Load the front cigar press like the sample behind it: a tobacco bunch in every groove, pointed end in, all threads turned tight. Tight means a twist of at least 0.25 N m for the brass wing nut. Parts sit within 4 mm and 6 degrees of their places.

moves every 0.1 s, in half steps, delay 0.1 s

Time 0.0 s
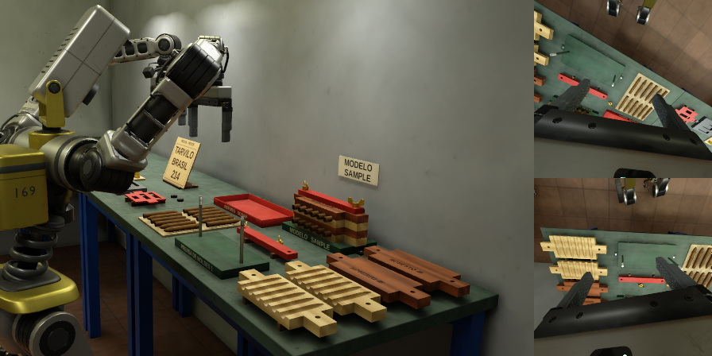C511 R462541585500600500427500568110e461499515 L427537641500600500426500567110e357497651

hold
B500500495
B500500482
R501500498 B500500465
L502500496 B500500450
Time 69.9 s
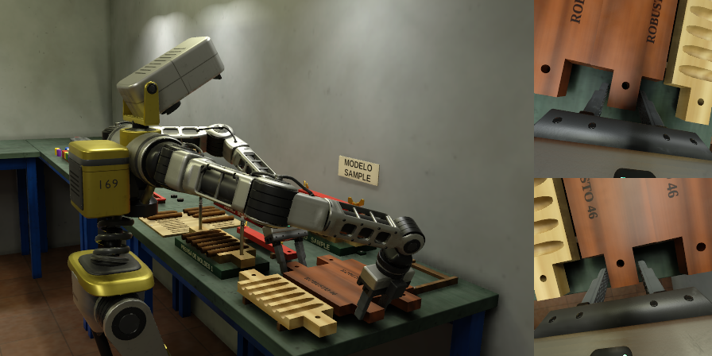C511 R557627526479592533585500553044e500557492 L519627587525588459415500448044e463551661

R500496500 L500496500
R500482500 L500482500
R499462504 L498462506
R489440529 L489440529e486450531
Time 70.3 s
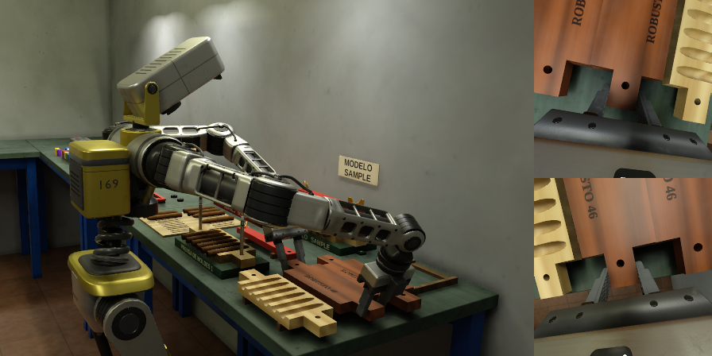C511 R557623527479592533585500553044e500556491 L519623588525588460415500448044e463548662

R477426557 L479426558e473444559
R466426584 L468424585e456448584
R459434601502500501500 L461434602e442456594
R456442608 L456442608
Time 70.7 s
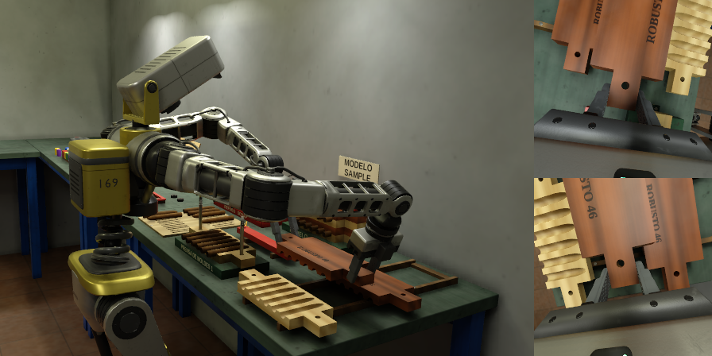C511 R550608544480592532585500552044e499553490 L513608605525588460415500448044e454536678

R455446610 L454448612
R446452609e523490523 L445454610e453490550
R437456605e523488523 L437458607
R423460600e521494522 L421462599
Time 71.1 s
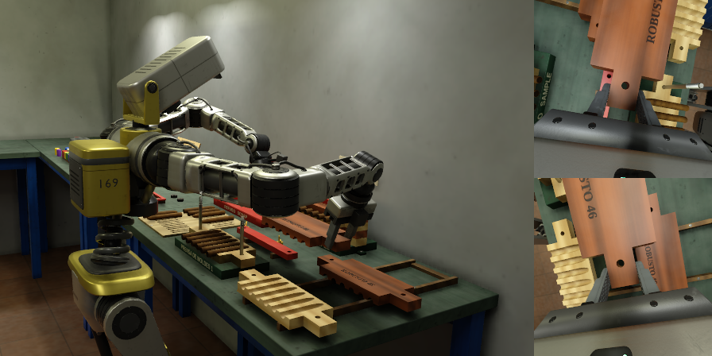C511 R536596571480592533586500552044e503552495 L499596632525588459414500448044e435532698

R411466589e518496523 L410468591
R400474577e515494520 L399474578
R392478568e515490520 L390478570
R386484559 L384484561
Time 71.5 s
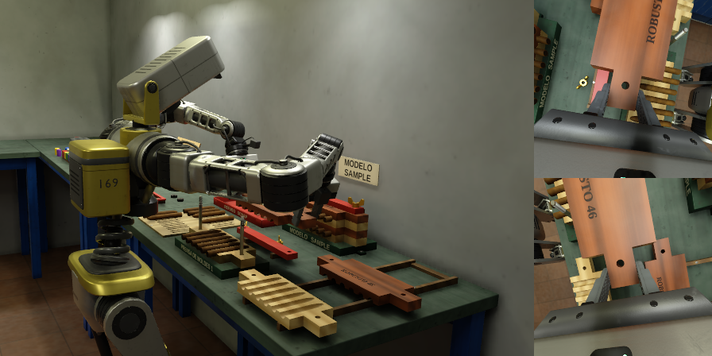C511 R517591586480592533586500552044e507550499 L480591647525588460414501448044e408532711

R383488550 L381488551
R385492539 L383492543
R393494531 L391496534
R420496520 L419498522
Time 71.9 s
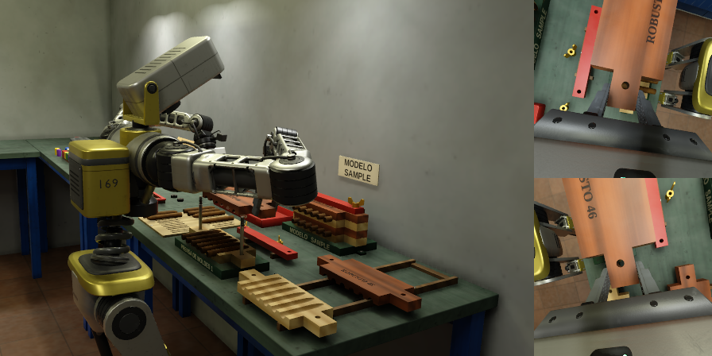C511 R492589595480592533586500552044e512548506 L455589656525588460415501448044e377540713

R450498512 L449500513
R478500504 L478500507
L493500503
hold
